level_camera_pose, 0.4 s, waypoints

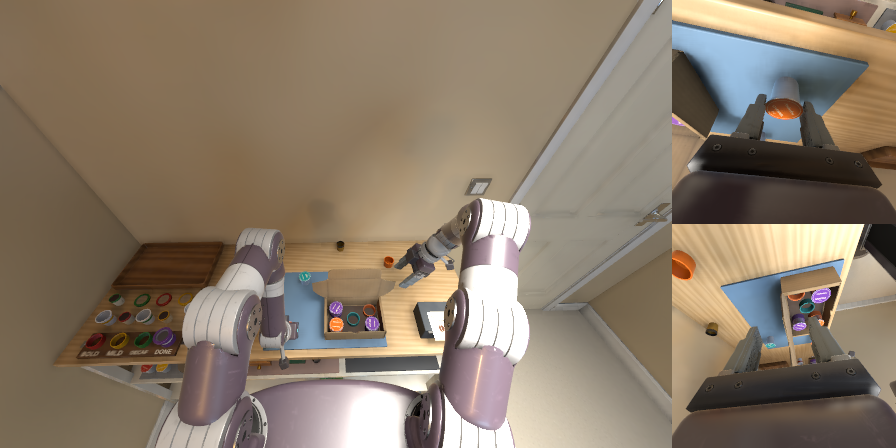R 229 685 461, -46 89 -1, 2 0 -100, 66. L -173 846 342, -2 90 43, -100 -1 -3, 49. Base. Camera 904, 0 69 72, 100 0 0
R557671365454589499502500400066 L457712336498590543400499497049 B500500500

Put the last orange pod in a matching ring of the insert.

L457699336498590543400499497048
